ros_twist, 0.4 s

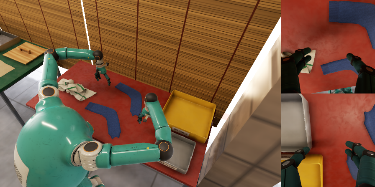R 493 -181 134, 1 1 -100, -46 89 0, 94, tips 0 -58 146, 12 53 147, -12 53 147. L 490 326 146, 5 -6 -100, 21 -97 7, 94, tips 0 58 146, 12 -53 147, -12 -53 147. Base. Camera -48 -652 1135, 49 50 -72, 75 -66 4

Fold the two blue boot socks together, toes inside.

right_twist: {linear: {x: 0.038, y: 0.121, z: -0.031}, angular: {x: 0.01, y: -0.02, z: 1.05}}
right_gripper: {position: 0.065}
right_thumb: {thumb_x: 0.000, thumb_y: 0.025, thumb_z: 0.000}
right_index: {index_x: 0.000, index_y: -0.036, index_z: -0.001}
right_middle: {middle_x: 0.000, middle_y: -0.036, middle_z: -0.001}
left_twist: {linear: {x: 0.096, y: -0.003, z: -0.045}, angular: {x: 0.00, y: 0.00, z: 0.00}}
left_gripper: {position: 0.066}
left_thumb: {thumb_x: 0.000, thumb_y: -0.025, thumb_z: 0.000}
left_index: {index_x: 0.000, index_y: 0.035, index_z: 0.000}
left_middle: {middle_x: 0.000, middle_y: 0.035, middle_z: 0.000}
cmd_vel: {linear: {x: 0.000, y: 0.000}, angular: {z: 0.000}}
